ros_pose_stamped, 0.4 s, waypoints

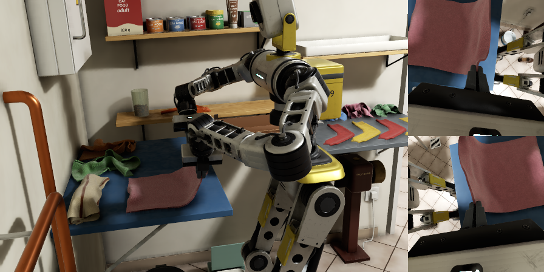R 325 -108 100, -2 54 -84, 100 4 1, 3. L 325 108 100, -1 -54 -84, -100 4 -1, 3. Base. Camera 455 1224 588, -12 -94 -31, -99 14 -5
right_pose: {position: {x: 0.3247, y: -0.1085, z: 0.1003}, orientation: {x: -0.663, y: -0.693, z: -0.199, w: 0.202}}
right_gripper: {position: 0.0032}
left_pose: {position: {x: 0.3249, y: 0.1081, z: 0.0997}, orientation: {x: 0.661, y: -0.695, z: 0.200, w: 0.200}}
left_gripper: {position: 0.0026}
base: {forward: 0.0000, left: 0.0000, turn_left: 0.000}

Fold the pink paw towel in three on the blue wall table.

right_pose: {position: {x: 0.3324, y: -0.1113, z: 0.0890}, orientation: {x: -0.675, y: -0.675, z: -0.204, w: 0.218}}
right_gripper: {position: 0.0000}
left_pose: {position: {x: 0.3360, y: 0.1093, z: 0.0883}, orientation: {x: 0.668, y: -0.681, z: 0.202, w: 0.219}}
left_gripper: {position: 0.0000}
